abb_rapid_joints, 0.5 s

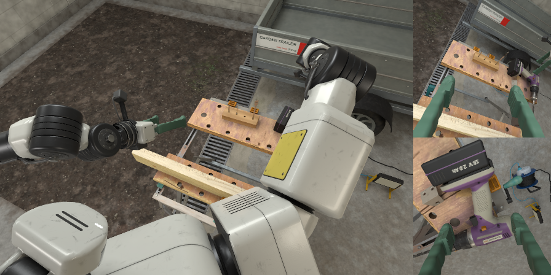R joints -26 134 -3 61 -42 45 -102, 516 -781 141, -11 -10 -99, 45 -89 4, 90. L joints 132 0 -75 109 -70 -28 -15, 515 -205 374, 47 -63 -61, -59 -74 31, 85. Torso joints 396. Camera 52 -193 948, 53 -15 -83, -35 -94 -6
T_ROB_R: MoveAbsJ [-25.7,133.7,-3.3,60.8,-42.3,45.2,-101.9], vmax, fine, tool0;
T_ROB_R: g_MoveTo 89.6;
T_ROB_L: MoveAbsJ [132.0,-0.3,-74.9,108.6,-70.4,-28.4,-15.2], vmax, fine, tool0;
T_ROB_L: g_MoveTo 84.9;
Set_torso [395.7];

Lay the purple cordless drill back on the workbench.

T_ROB_R: MoveAbsJ [-25.9,134.2,-3.6,60.1,-42.5,46.1,-102.1], vmax, fine, tool0;
